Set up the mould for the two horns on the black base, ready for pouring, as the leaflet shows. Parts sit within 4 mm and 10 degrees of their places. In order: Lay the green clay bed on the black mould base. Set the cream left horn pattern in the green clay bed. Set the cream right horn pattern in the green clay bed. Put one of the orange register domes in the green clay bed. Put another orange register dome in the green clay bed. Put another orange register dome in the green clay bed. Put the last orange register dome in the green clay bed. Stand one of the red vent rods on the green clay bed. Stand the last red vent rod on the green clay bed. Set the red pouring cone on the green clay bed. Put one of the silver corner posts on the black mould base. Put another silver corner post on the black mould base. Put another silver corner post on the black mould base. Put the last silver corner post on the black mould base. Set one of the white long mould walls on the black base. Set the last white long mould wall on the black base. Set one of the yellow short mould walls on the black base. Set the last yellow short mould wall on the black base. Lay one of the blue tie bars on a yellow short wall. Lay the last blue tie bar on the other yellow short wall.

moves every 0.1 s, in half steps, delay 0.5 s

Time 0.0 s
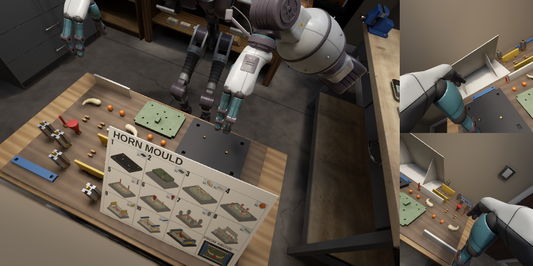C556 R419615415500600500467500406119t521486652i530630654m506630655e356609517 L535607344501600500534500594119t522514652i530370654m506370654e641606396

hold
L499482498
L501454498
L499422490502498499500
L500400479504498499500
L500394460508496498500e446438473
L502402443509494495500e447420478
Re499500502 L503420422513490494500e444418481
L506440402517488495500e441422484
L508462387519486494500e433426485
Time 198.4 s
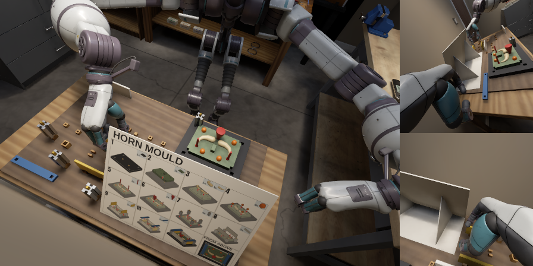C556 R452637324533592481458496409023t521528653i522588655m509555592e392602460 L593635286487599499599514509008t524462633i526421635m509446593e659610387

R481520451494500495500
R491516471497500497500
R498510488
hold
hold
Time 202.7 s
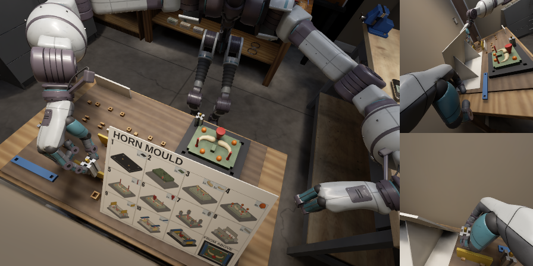C556 R440635312543587475459494409009t521537653i523577655m509554581e392604459 L593635286486599499599514509008t524462633i526421635m509446593e659610387

R591500558
R600508541
R606508520e515498454
R610510504e524494434
R608512492e529500424
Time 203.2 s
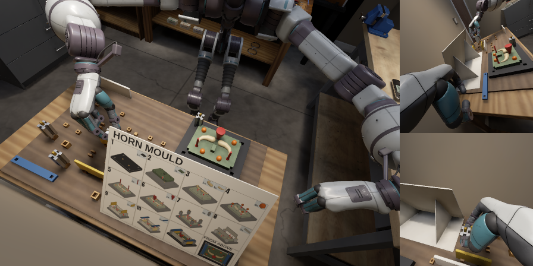C556 R451634337543587475459494409009t521537653i523577655m509555578e385604477 L593635286487599499599514509008t524462633i526421635m509446593e659611387

R606516483e537504416
R602526478e541508414
R591532475e543512420
R574536475e539516434
R547538484e523518460
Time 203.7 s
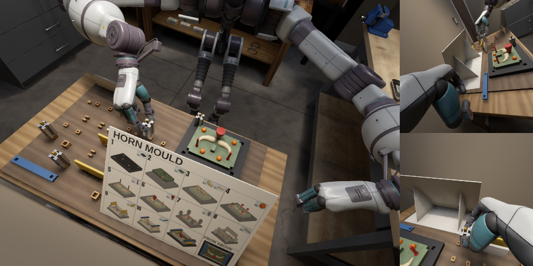C556 R476636346543587475459494409009t521537653i523577655m509555578e388604470 L593635286487599499599513509008t524462633i526421635m509446593e659611387

R524532491499500498500
R508520498
hold
hold
hold
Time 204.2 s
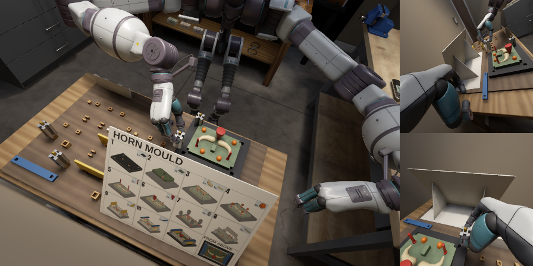C556 R501642340543587476459495409009t521537653i523577655m509555578e398606449 L594635286487599499599513509008t524462633i526421635m509446593e659610387

hold
hold
hold
R500500500500504500500
R499502498501508498500
R501504498501510498500
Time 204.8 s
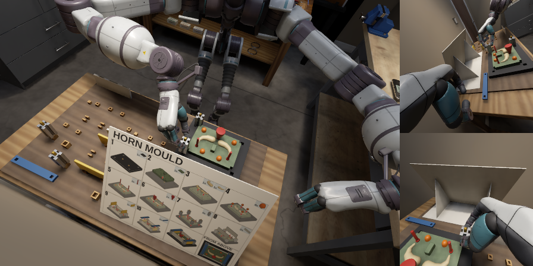C556 R504647339544586475459495409009t521537653i523577655m509555578e399609447 L593635286487599499599514509008t524462633i526421635m509446593e659611387

R499508498
R500510500
R500510500
R500510500
R500512500502500499500
R500516500
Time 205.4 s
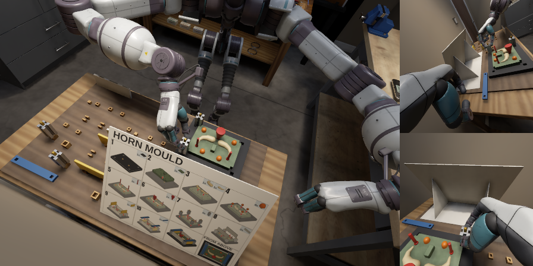C556 R504648338544586474454496411009t521537653i523577655m509555578e400610445 L593635286487599499599514509008t524462633i526421635m509446593e659611387

R499500498500500500500
hold
hold
hold
hold
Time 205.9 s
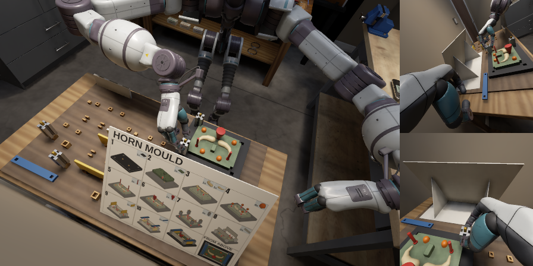C556 R504649339544586474454496411009t521536653i524577655m509555578e400610445 L594635286486599499599514509008t524462633i526421635m509446593e659611387

hold
R500498500
R500496500
R500494500502500499500
R500496500503500497500
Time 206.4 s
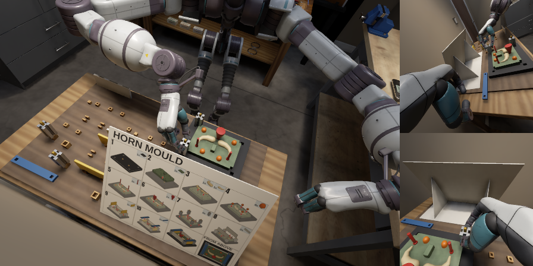C556 R504649338544586474454496411009t521536653i524577655m509555578e400611445 L593635286486599499599514509008t524462633i526421635m509446593e659611387

hold
R499506502
R501510502t503514496i502487496
R500512500
R500514500
R500518500
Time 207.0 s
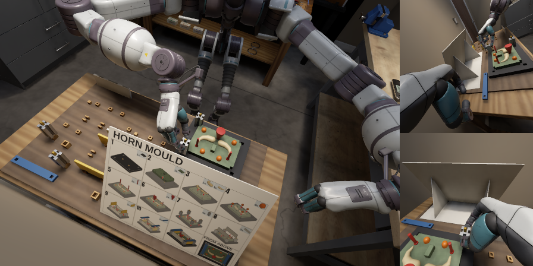C556 R504648338545586475454498411009t521536653i524577655m509555578e400610445 L593635286487599499599514509008t524462633i526421635m509446593e659611387

R499500498500500500500
hold
R501500498
hold
hold
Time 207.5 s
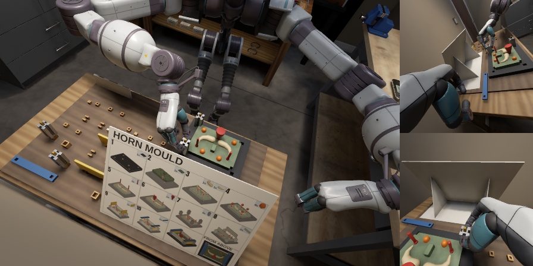C556 R504650339545585474454497411009t523536653i524577654m509555578e400612446 L594635286486599499599514509008t524462633i526421635m509446593e659611387

hold
hold
R500498500502500499500
R500494500
R500494500501498498500t500514496
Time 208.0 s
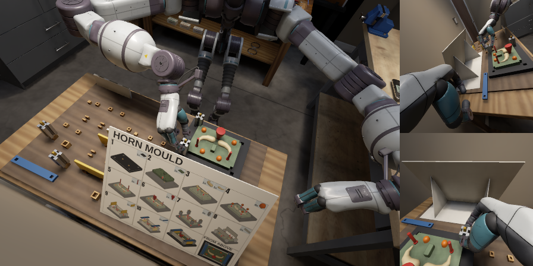C556 R504649338545586474454497411009t523536653i524577655m509555578e400612446 L594635286486599499599514509008t524462633i526421635m509446593e659611387

R498494501501494498500
R497502503
R499508502499498498500
R500512500
R502512499
R500512500
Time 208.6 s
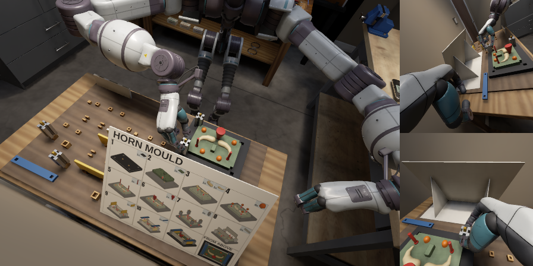C556 R504649339546585476455499411009t522536653i524577655m509555578e400611446 L594635286486599499599514509008t524462633i526421635m509446593e659611387

R500512500
R500512500
R500512500
R500508500
hold
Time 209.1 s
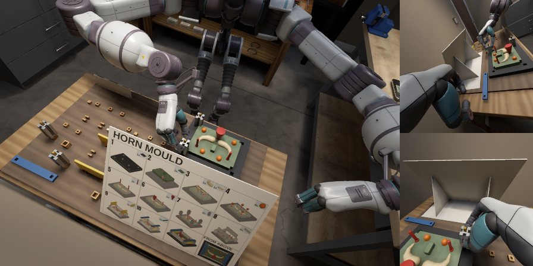C556 R504651339547585477457499410009t522536653i524577655m509555578e399613447 L593635286487599499599514509008t524462633i526421635m509446593e659611387

hold
R500502500
hold
hold
Rt500509498i501491498
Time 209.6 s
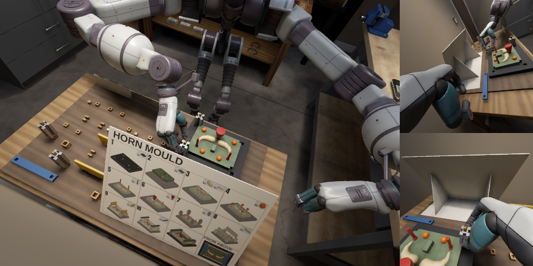C556 R504653339547585476457499410009t522537653i523577655m509555578e399614447 L593635286487599499599514509008t524462633i526421635m509446593e659611387

Rt500502500i500498500
Rt500499500i500501500
hold
Rt500499500
Rt500499500i500500499
Rt500496500i499503500
Rt500493500i499507500m500499505
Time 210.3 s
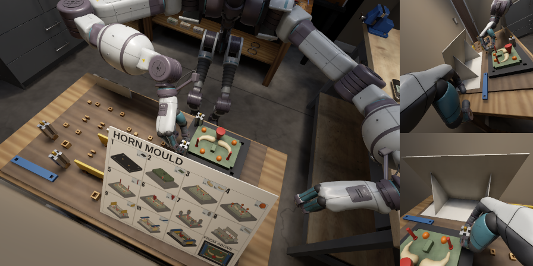C556 R504653339547585476457499410010t522536653i523579655m509555578e399614447 L593635286486599499599514509008t524462633i526421635m509446593e659611387

Rt500494500i499508500m500498509
Rt500498500i500504500m500499511
Ri500501500
Rm499501506
R500492500m499500503
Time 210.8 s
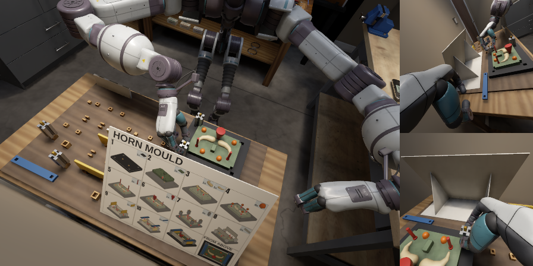C556 R504653339547585476457499410013t522534653i523580655m509555578e399614447 L593635286487599499599514509008t524462633i526421635m509446593e659611387

R496470499m500500502e498478501
R487444498501500502500t500498500i500501500m500500501
R465426494502500506500
R442428488503500510500
R416450484506498513500e483460528
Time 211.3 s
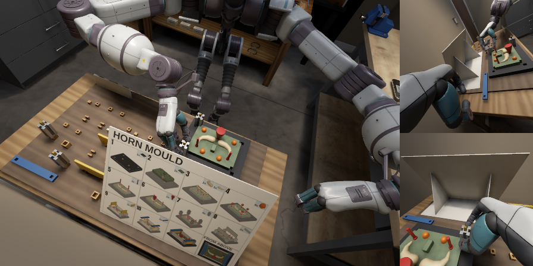C556 R504653339547585476457499410020t522530653i523587655m509554591e399614447 L593635286487599499599514509008t524462633i526421635m509446593e659611387

R402476481507498517500
R396490479505500517500
R394498480505500517500
R394498480505500517500e485488527
R394498480505500517500e490482522
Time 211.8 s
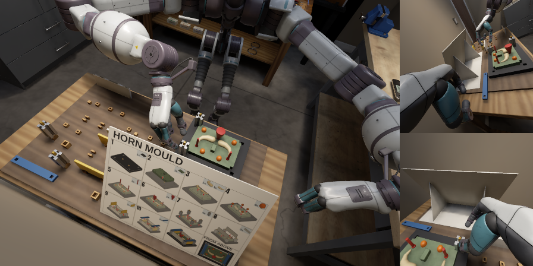C556 R495639337543587478457498410022t521528653i523588655m508554592e397605451 L594635286486599499599514509008t524462633i526421635m509446593e659611387

R396498481507500517500
R396498481505502517500
R396502481506502519500
R396502479506500519500e496494507
R396500479505500517500e497490505
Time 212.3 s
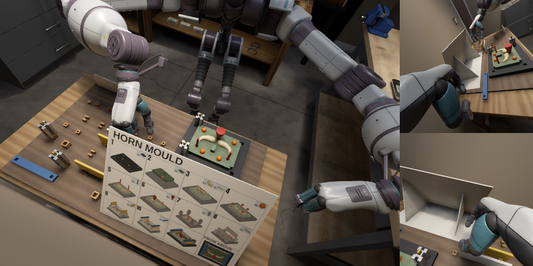C556 R470637333532593483458498409023t521528653i523588655m508554593e393602457 L593635286486599499599514509008t524462633i526421635m509446593e659611387

R396502481505500517500e499492502
R396502481505502517500e499492504
R399508483505502517500
R405512483505500517500
R420518484505500515500
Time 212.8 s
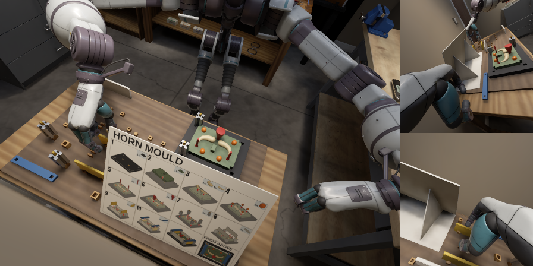C556 R440637328516598489459497409023t521528653i523588655m508554593e391600461 L593635286487599499599514509008t524462633i526421635m509446593e659611387

R444518488501500510500
R469518493500500506500
R485510498
hold
hold
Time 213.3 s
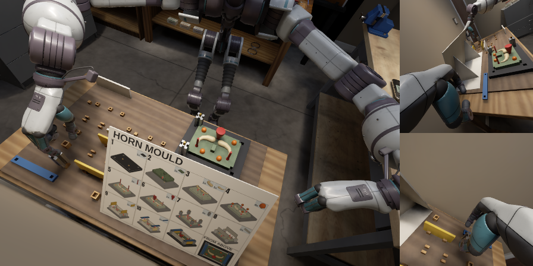C556 R416639325503600494459496409023t521528653i523588655m508554593e391599461 L593635286487599499599514509008t524462633i526421635m509446593e659610387

hold
hold
R500518500
R500536500e497506505
R500548500e497508505
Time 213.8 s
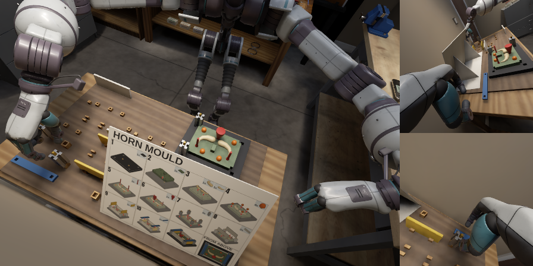C556 R407642323498600495459495409023t521528653i523588655m508554593e391601461 L593635286486599499599514509008t524462633i526421635m509446593e659610387

R500542500
R500530500
R498522501
hold
R500504500
hold
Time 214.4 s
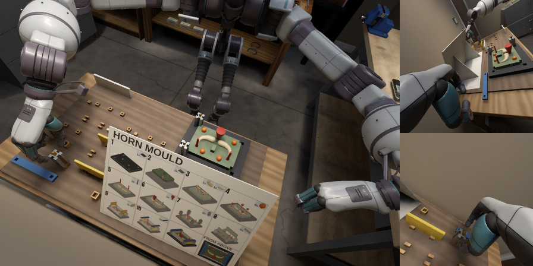C556 R407649323498600495459495409023t521528653i523588655m508554593e391602461 L593635286487599499599513509008t524462633i526421635m509446593e659611387

Rt500503500i500496500
Rt500505500i500495500
Ri500495500
Rt500504500i501494500
Rt500503500i501495500
Rt500503500i501494500
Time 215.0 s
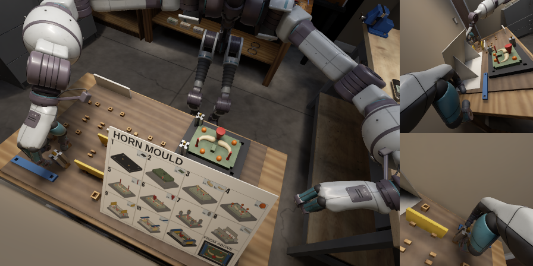C556 R407653323498600495459495409023t521528653i523588655m508554593e391604462 L593635286487599499599514509008t524462633i526421635m509446593e659611387

Rt499503500i500494500
Rt500503500i500499500
Rt500501500i500496499
Rt501507498i502491497m500500498
R500500500t501512497i502486496m500499496
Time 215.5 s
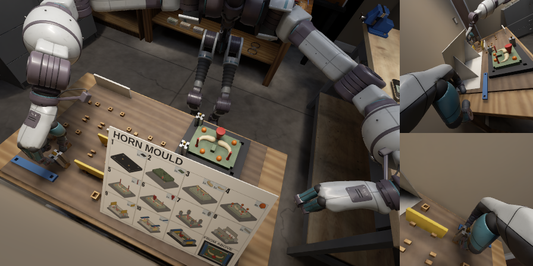C556 R407653323498600495459495409013t522534653i524580655m508554593e391604462 L593635286487599499599514509008t524462633i526421635m509446593e659611387

Rt501513497i502485496
R500488500i502485496m500500496
R501470502m500500496
R507448504m500500496
R520430511t501514496m500500496
R542426523e499470504
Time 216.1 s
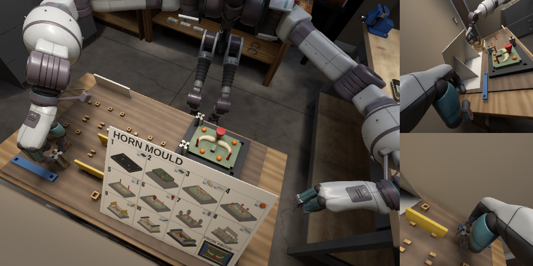C556 R407653323498600495459495409009t522536653i524578655m509554590e391604462 L593635286487599499599514509008t524462633i526421635m509446593e659611387

R567432534m500500496e499470504
R586444543e499478504
R597456546t502513497m500500497e501484502
R604468546m500501498e502482499
R608476545e507480489
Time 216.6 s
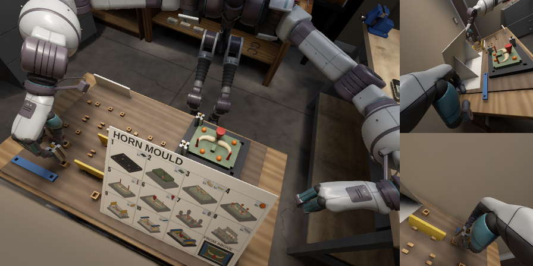C556 R411640325498600495459494409009t521536653i524577655m509554584e391600462 L593635286487599499599514509008t524462633i526421635m509446593e659611387

R609484544
R610488540m500501499
R612494537
R613492535e521484460
R613494535e528480454
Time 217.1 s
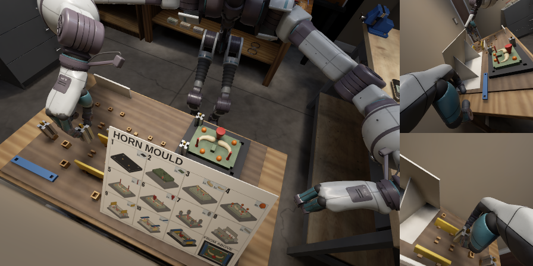C556 R433630335498600494459494409009t521536653i524577655m509554580e391596463 L593635286486599499599514509008t524462633i526421635m509446593e659610387

R614494532e532478448
R615494528502500499500e540480440
R614500526e547484434
R615502522e550482431
R616500517e556482431
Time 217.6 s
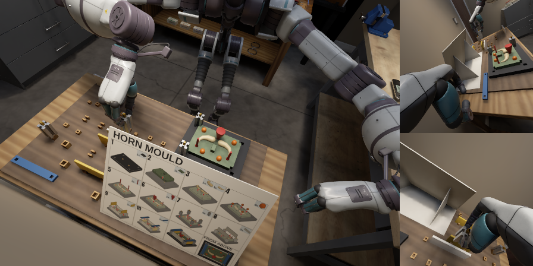C556 R464627346497600494459494409010t521536653i524576655m509555579e396592454 L593636286487599499599513509008t524462633i526421635m509446593e659611387

R618498517e563484426
R618500517e570484427
R617500513502500499500e576484427
R616500509e581482429
R617500506e589486429
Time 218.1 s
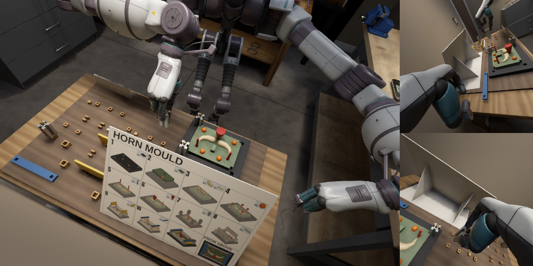C556 R493627352497600495459494409010t521536653i524576655m509555579e407587438 L593635286487599499599513509008t524462633i526421635m509446593e659610387

R618500504e592488432
R617502500e594490438
R616506498e599470447
R612518497e602458457
R607532495e595474461
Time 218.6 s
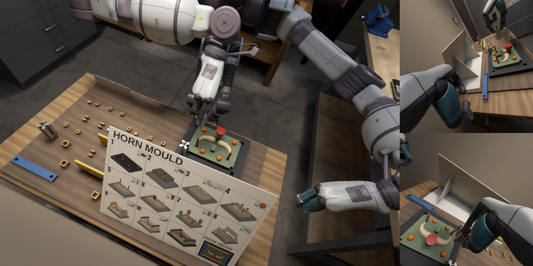C556 R523627354498600495459495409010t521536653i524576655m509555579e427583419 L593635286487599499599513509008t524462633i526421635m509446593e659611387

R589560496e582518461
R562574492e557534468
R534576496e533538479
R515560500e513536488
R504536501e505522494
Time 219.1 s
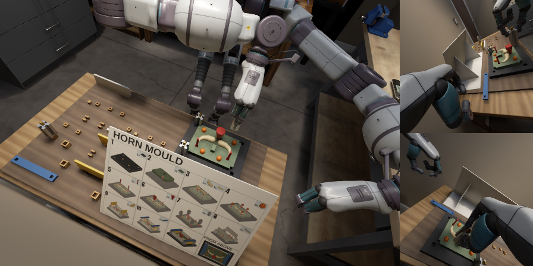C556 R553631354497600496459495409010t521536653i524576655m509555579e453577405 L594635286487599499599513509008t524462633i526421635m509446593e659611387

hold
hold
hold
hold
R500500500
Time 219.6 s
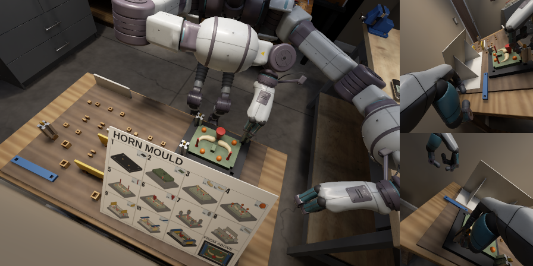C556 R562646352497600496459495409010t521535653i524576655m509555579e462585399 L593635286487599499599513509008t524462633i526421635m509446593e659611387

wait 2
R499500498
R496502493502504499500
R493504492504506499500
R496506495
R499508498
R500510500
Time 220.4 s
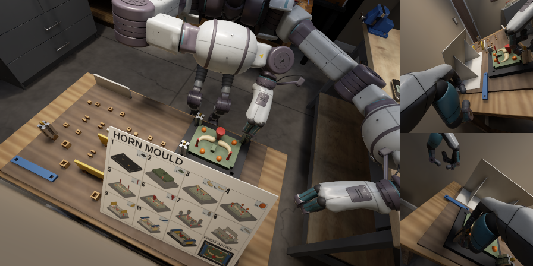C556 R562647352498600495459495409010t521535653i524576655m509555579e462585399 L593635286487599499599514509008t524462633i526421635m509446593e659610387

R500510500
R500508500
R500508500
R500510500t503514496i502487496
R500510500
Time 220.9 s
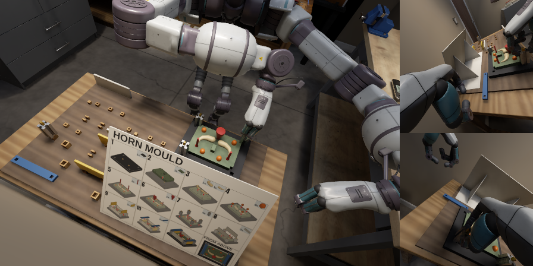C556 R561648351498600497456497410010t521536653i524576655m509555579e462586399 L593635286487599499599514509008t524462633i526421635m509446593e659610387

R500510500
R500508500
hold
hold
hold
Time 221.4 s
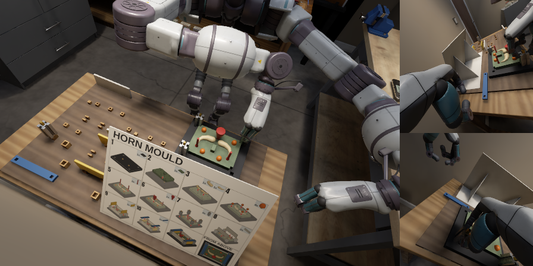C556 R561651351498600497456497410010t522536653i524576655m509555579e462588399 L593635286487599499599514509008t524462633i526421635m509446593e659610387

hold
hold
R500500500
hold
hold
hold
R500500500
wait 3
Rt501510498i502490497
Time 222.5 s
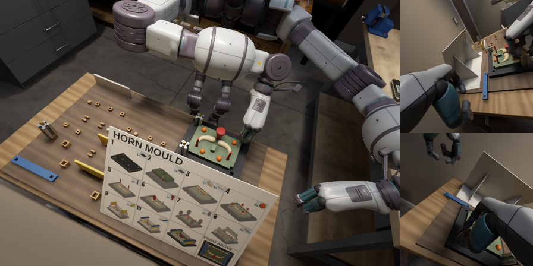C556 R561652351498600497456497410010t522536653i524577655m509555579e462588399 L593635286487599499599514509008t524462633i526421635m509446593e659610387

Rt500503499i500497499
Rt500499500i500501500
hold
Rt500499500
Ri500501500
Rt500497500i499503500
Rt500493500i499509499m500499503
Rm500497505
Rt499497500i499505500m500499509
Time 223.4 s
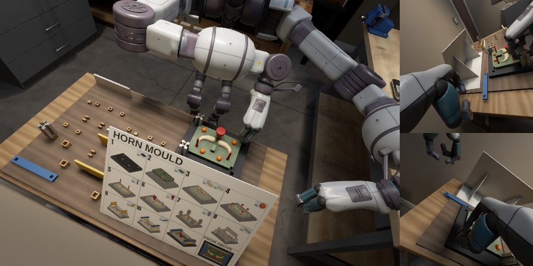C556 R561652351498600497456497410013t522534653i524578655m509555579e462588399 L593635286487599499599514509008t524462633i526421635m509446593e659610387

R500496500t500501500m500499509
R496478499m500501508
R487456500t500500501i500501500m500502504
R458446500m500501502e462468520
R427446499t500499500m500500502e428472532
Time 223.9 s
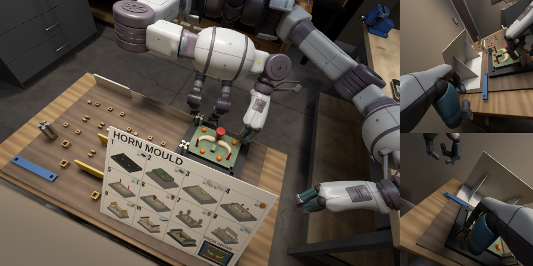C556 R561652351498600497456497410022t522528653i523586654m509553583e462588399 L593635286487599499599514509008t524462633i526421635m509446593e659610387

R401456497e410482542
R391476498500500500500m500500501e401492547
R388480494e402490555
R389490498e404504556
R389492498e406504562
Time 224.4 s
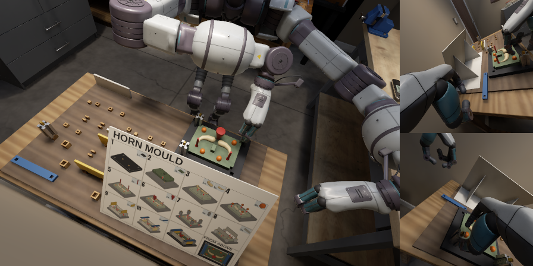C556 R556643351498600497456496410023t522528654i522588655m509555591e454583403 L594635285486599499599514509008t524462633i526421635m509446593e659610387

R387494499e413506564
R386496497e414510568
R388498496500498500500e419514571
R388500496e424514573
R386500497e427514576
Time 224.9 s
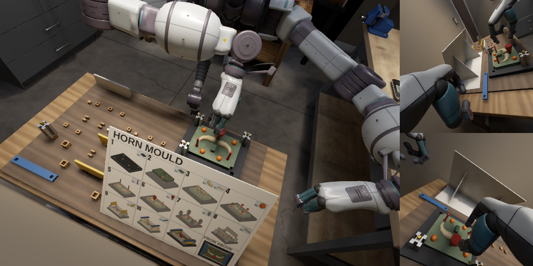C556 R528637351498600496457496410023t522528653i522588655m509554593e430583417 L593635286486599499599514509008t524462633i526421635m509446593e659610387

R386500497e433514577
R388498496498500501500e439516575
R389498498e443518576
R387500499e450516576
R387502499e454516575
